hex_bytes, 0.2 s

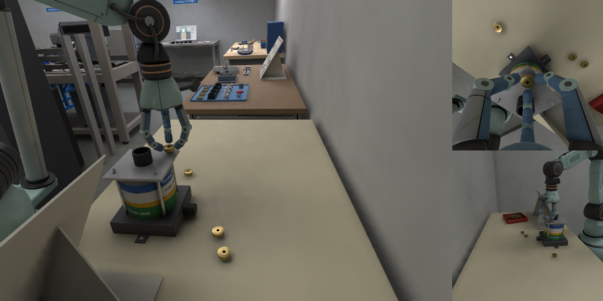R -146 253 529, -1 100 0, 20 0 -98, 29, tips 0 -22 146, 19 11 146, -19 11 146. Base. Camera 431, -2 47 88, 100 5 0

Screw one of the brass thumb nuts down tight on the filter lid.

80180280A7F28002B2CA58007F880C800800800800800800800800800
